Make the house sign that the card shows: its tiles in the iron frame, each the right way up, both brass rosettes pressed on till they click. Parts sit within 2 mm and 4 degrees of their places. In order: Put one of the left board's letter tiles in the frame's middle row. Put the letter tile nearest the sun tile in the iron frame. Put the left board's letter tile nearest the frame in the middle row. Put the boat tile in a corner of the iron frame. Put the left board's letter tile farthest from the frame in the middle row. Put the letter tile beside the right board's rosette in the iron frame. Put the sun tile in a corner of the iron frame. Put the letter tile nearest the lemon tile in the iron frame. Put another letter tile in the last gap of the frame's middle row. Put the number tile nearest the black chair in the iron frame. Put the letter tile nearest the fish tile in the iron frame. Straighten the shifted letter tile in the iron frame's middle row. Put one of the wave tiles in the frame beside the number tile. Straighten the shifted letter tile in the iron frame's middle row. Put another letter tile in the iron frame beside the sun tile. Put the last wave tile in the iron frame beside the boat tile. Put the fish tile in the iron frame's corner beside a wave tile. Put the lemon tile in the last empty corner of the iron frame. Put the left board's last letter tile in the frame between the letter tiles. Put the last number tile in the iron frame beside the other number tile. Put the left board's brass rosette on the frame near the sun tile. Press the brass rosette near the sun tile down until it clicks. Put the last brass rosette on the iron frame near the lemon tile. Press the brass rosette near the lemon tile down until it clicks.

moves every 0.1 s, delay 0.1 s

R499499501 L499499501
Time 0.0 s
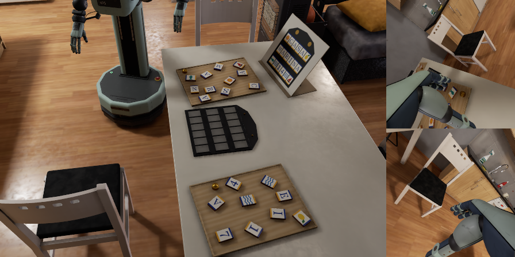C547 R365745630500600500479500402081t513490603i518589604m503590605r489590602e332676707 L484738665500600499522501598081t513510603i518411604m503410605r489410602e441660705

hold
Li501500500r500509501
Lm501500500r500536496
Li502500500m502500500r502554473
Lr502544457
Lr502521462
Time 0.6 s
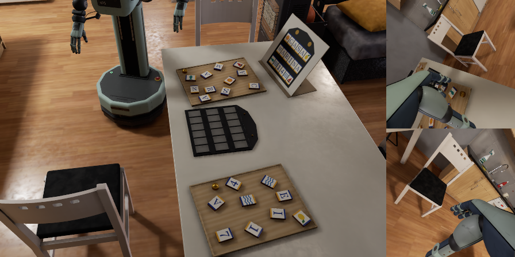C547 R365745630500600500479500402081t513490603i518589604m503590605r489590602e332676707 L484738665500600499522501598081t513510603i519411604m504411605r489446597e441660705

hold
hold
Lr500499496
hold
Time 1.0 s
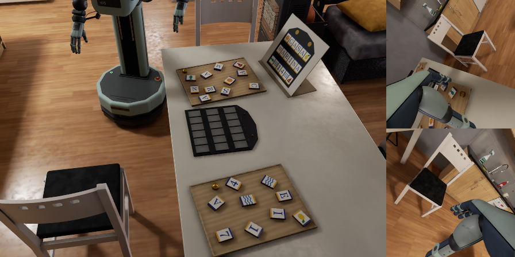C547 R365745630500600500479500402081t513490603i518589604m503590605r489590602e332676707 L484738665500600499522501598081t513511603i520411604m505411605r491467559e441660705

Ri501500500r500491501
Rm501500500r500464495 Lr500500499
Ri502500500m502500500r502446473
Rr502457456
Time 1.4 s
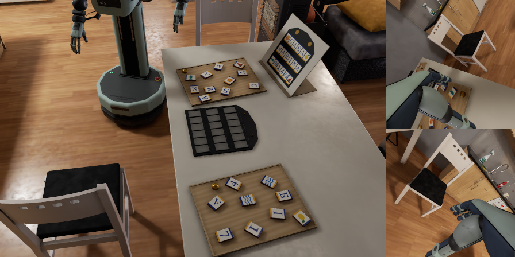C547 R365745630500600500479500402081t513490603i518589604m503590605r489576603e332676707 L484738665500600499522501598081t513511603i520411604m505411605r491466556e441660705

Rr502480460
hold
hold
Rr500500498
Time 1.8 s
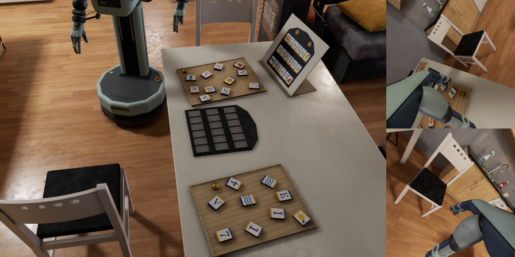C547 R365745630500600500479500402081t513489603i520589604m505590605r491533558e332676707 L484738665500600499522501598081t513511603i520411604m505411605r491466556e441660705

R499497502 L499497502
R499492502e501493499 L499491502e500493499
R499484501e501485499 L500483501e501484498
R500477501e501479499 L500477501e501478499
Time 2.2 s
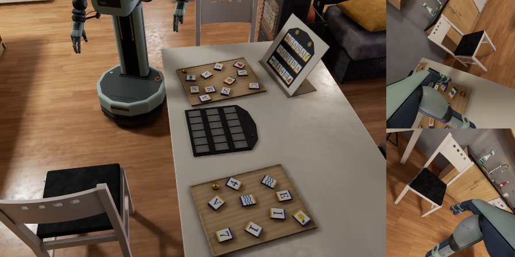C547 R365744630500600500479500402081t513489603i520589604m505590605r491533556e332675707 L484736665500600500522500598081t513511603i520411604m505411605r491466556e441659706

R500472501e501477500 L499473501e499477501
R499473501e501478500 L499473501e499477501
R499475501e501478500 L499474501e499478500
R499479502e501480499 L499478501e501480499
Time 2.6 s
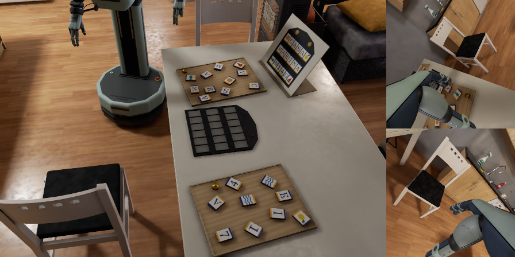C547 R365733629500600500479500402081t513489603i520589604m505590605r491533556e332665707 L484726665500600500522501598081t513511603i520411604m505411605r491466556e441649706

R500479501e501480499 L499478501e500480499
R499479501e500481499 L500480502e501480499
R499479502e500481499 L500479502e501480499
R499480502e500481499 L499480501e501480498
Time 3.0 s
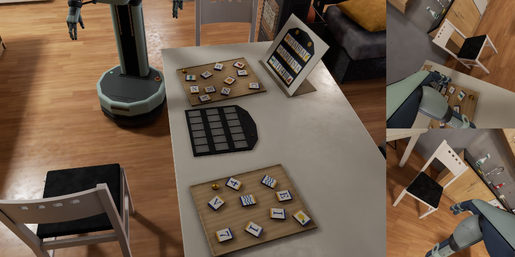C547 R365725629500600500479500402081t513489603i520589604m505590605r491533556e332656707 L484717665500600500522500598081t513511603i520411604m505411605r491466556e441640706

R499485501e500482497 L499484501e501481495
R499493501
L499498501
hold
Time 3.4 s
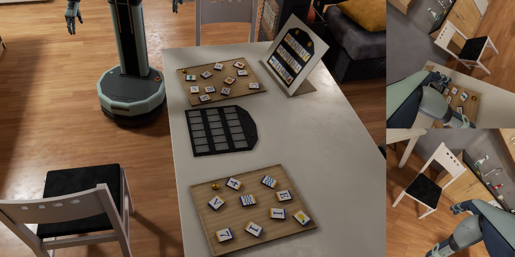C547 R365718630500600500479500402081t513489603i520589604m505590605r491533556e332649706 L484711665500600499522501598081t513511603i520411604m505411605r491466556e441633705

hold
hold
hold
B502500501
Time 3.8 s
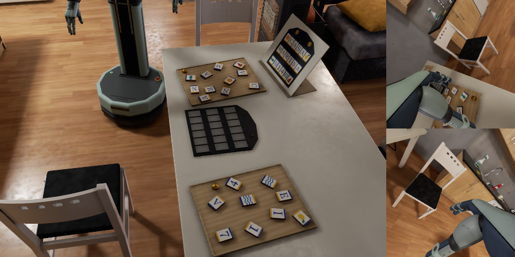C547 R365719630500600500479500402081t513489603i520589604m505590605r491533556e332649707 L484711665500600499522501598081t513511603i520411604m505411605r491466556e441633705

B506500503
B512500506
B517499509
B521499512
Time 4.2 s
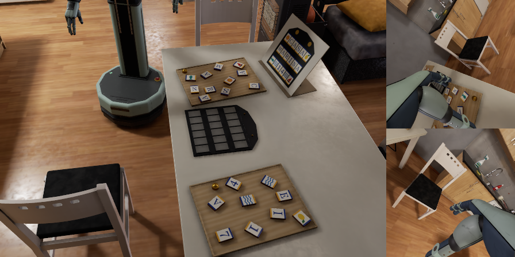C547 R365718628500600500480500402081t513489603i520589604m505590605r491533556e332650704 L485711664500600499521501598081t513511603i520411604m505411605r491466556e441633703

B526499515
B531500517
B535500519
B539500521
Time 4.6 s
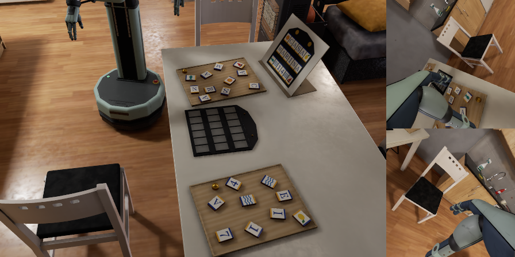C547 R369719616500600500484500401081t513489603i520589604m505590605r491533556e332650691 L486711658500600499517501599081t513511603i520411604m505411605r491466556e441633695

B543499523
B546499525
B549499527
B552500529
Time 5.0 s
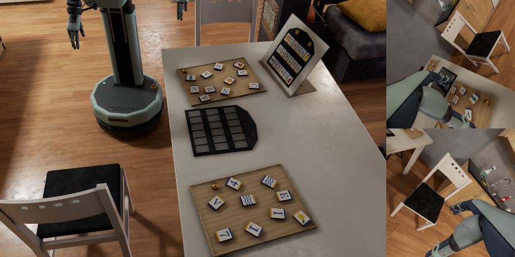C547 R375719598500600500490500400081t513489603i520589604m505590605r491533556e334650670 L490711647500600499510501599081t513511603i520411604m505411605r491466556e442633682

B555500530
B558500531
B560500532
B560500533
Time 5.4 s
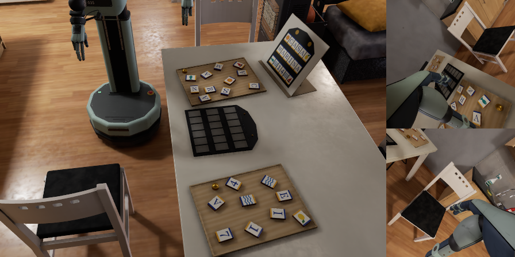C547 R386718575500600500499500400081t513489603i520589604m505590605r491533556e338650643 L495711634500600499501501600081t513511603i520411604m505411605r491466556e445633664

B561499534
B563499534
B563500534
B562500534
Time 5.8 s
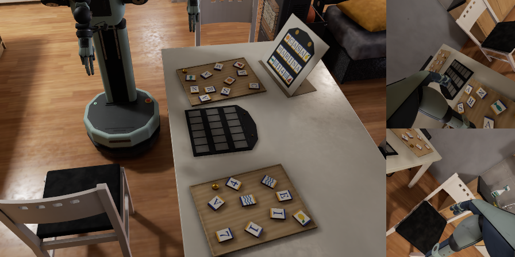C547 R399718550500600500509500400081t513489603i520589604m505590605r491533556e345649614 L503711620500600499491501600081t513511603i520411604m505411605r491466556e450633645

B561500533
B560500532
B558500532
B556499531
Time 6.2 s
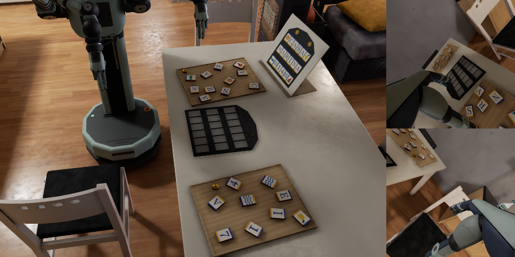C547 R416719526500600500519500402081t513489603i520589604m505590605r491533556e356649585 L512711606500600499482501598081t513511603i520411604m505411605r491466556e457633626

B554499530
B552500528
B549500527
B546499525
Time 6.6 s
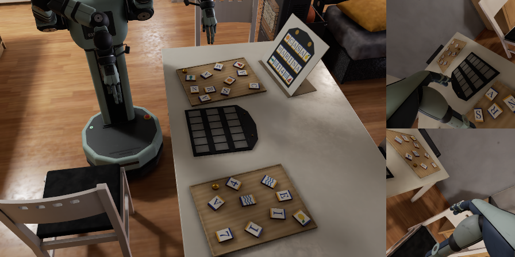C547 R432719507500600500527500404081t513489603i520589604m505590605r491533556e367649560 L521711595500600499473501596081t513511603i520411604m505411605r491466556e464633610

B542499523
B538500520
B534500518
B529499516
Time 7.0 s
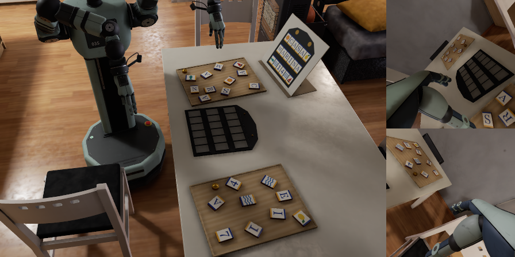C547 R447719493500600500534500406081t513489603i520589604m505590605r491533556e378649541 L529711587500600499466501594081t513511603i520411604m505411605r491466556e471633598

B525499514
B520500511
B516500508
B510499506
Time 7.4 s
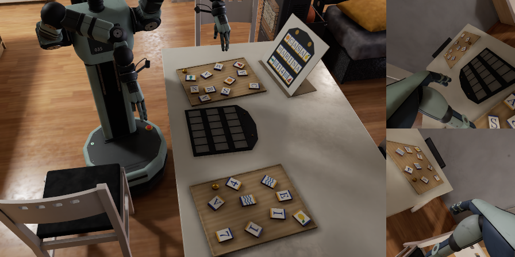C547 R456719485500600500538500407081t513489603i520589604m505590605r491533556e385649530 L534711582500600499463501593081t513511603i520411604m505411605r491466556e476633591

B505499503
hold
hold
hold
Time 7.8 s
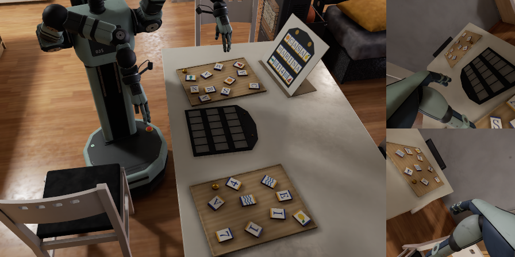C547 R458719483500600500539500408081t513489603i520589604m505590605r491533556e386649528 L535711581500600499462501592081t513511603i520411604m505411605r491466556e477633589

hold
hold
hold
hold
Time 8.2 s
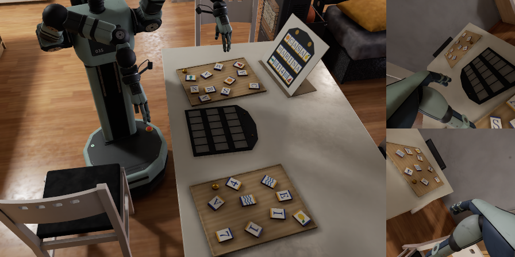C547 R458719483500600500539500408081t513489603i520589604m505590605r491533556e387649527 L535711581500600499462501592081t513511603i520411604m505411605r491466556e477633589

R497499501i500499501 L498499501i500501501
R494501501t500504501i500494501m500496500 L500503501500498500500t500496501i500506501m500504500
R488504501500499500500t500507501i500493501m500493500 L503507500500495500500t500495501i500507501m500505500
R477509500500497500500t500509501i500496500m500495500 L507515499500490500500t500496501i500504500m500505500
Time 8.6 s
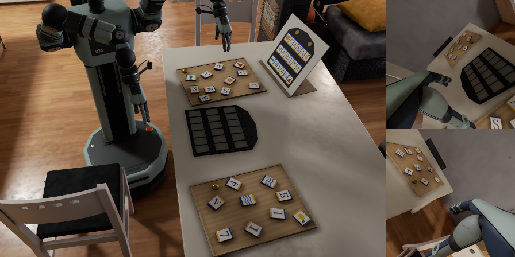C547 R457719483500600500539500408081t513490603i520586605m505589605r491533556e386649527 L535711581500600499461501592081t513510603i520414605m505411605r491466556e477633589

R465514499500496500500i500501499m500495500 L510522499500485500500t500496500i500499499m500504500
R452519499500495500500i500503498m500495500 L511531499500479499500i500497498
R443523499500494500500i500503498 L510538500500474499500t500498500i500497498
R439525499500493499500i501503498 L507541502500472500500i501497498
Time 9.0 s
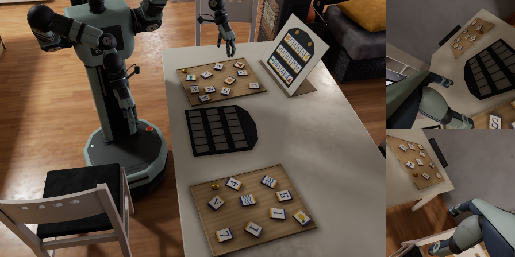C547 R444725483499600500544500410069t513499605i519579607m505581605r491533556e373648522 L540721581500600499442500582072t513504604i519421607m505417605r491466556e480637584

R439526499500493500500i501504498 L504542504500472500500i501496498e508527466
R439526500500493500500t500504500i500507498m500498500r500500499 L500542506501472499500i501496498
R440525500501493500500t500514501i500502500m500494500r500500498e438521491 L496542507501472499500i500496498
R439525499501493500500t500499500i500505498m500501500r500501500e434526496 L491542509500472499500i500496498
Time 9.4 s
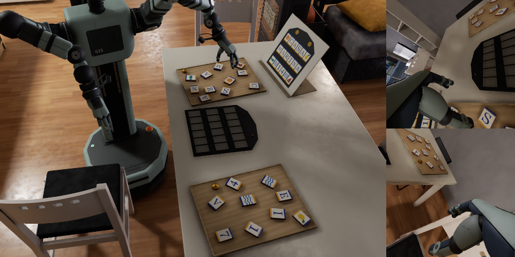C547 R418736483500600499552499415067t513500604i520580607m505579605r491533556e348651517 L542739582500600500414500552072t513503604i520421607m505417605r491466556e483647570

R438526499500493500500t500496500i500501499m500502500e433531503 L486542511500472499500i500496498
R439525499500494500500r500500501e433536511 L482541512500472499500i500496498
R439526499500494501500i500497500 L478541513500472499500i500497498
R445523500500494501500t500505500i500499500m500497500 L477537513500475499500i500497498
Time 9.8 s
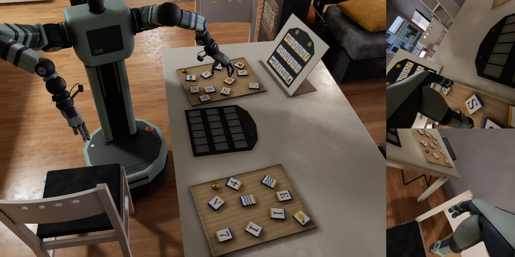C547 R393747483500600500561500420067t513501605i520582606m505579605r491534556e320663518 L537757586500600500401500514072t513503604i519421607m505417605r491466556e480665554

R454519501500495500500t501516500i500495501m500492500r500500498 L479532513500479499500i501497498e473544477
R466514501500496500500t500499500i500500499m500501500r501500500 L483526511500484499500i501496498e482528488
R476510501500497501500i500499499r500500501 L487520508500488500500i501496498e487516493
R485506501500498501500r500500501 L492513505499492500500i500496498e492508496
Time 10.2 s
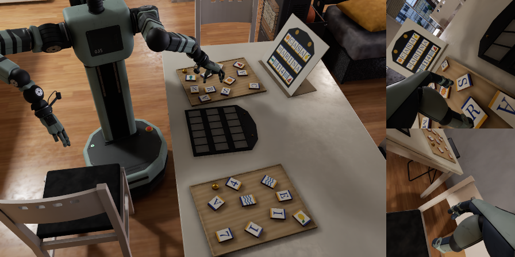C547 R373756482501600500566500425055t513509605i519578606m505574605r492534555e299680529 L528771591500600501401500483072t513503604i520421607m505417605r491466556e470682545

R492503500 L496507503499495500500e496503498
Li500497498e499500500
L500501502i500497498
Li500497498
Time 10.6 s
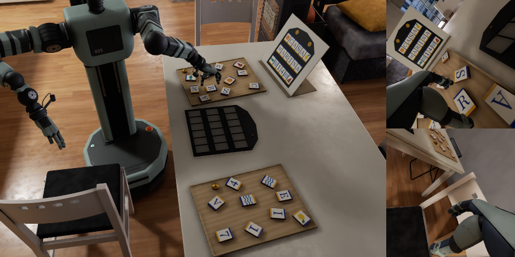C547 R369758482500600500568500427066t513500605i520579605m505579605r492534556e295686532 L525775592500600500403500475072t513503604i520421607m505417605r491466556e468685544

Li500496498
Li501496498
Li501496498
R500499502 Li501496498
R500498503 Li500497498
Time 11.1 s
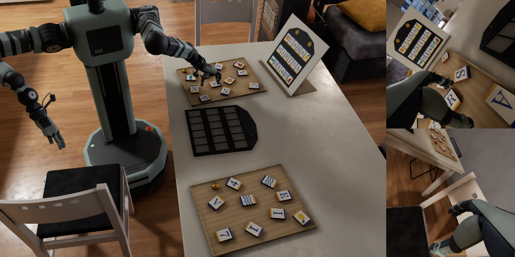C547 R369758482500600500568500426066t513500605i520579605m505579605r492534556e295686532 L525775593500600500403500475072t513503604i520421607m505417605r491466556e469685544

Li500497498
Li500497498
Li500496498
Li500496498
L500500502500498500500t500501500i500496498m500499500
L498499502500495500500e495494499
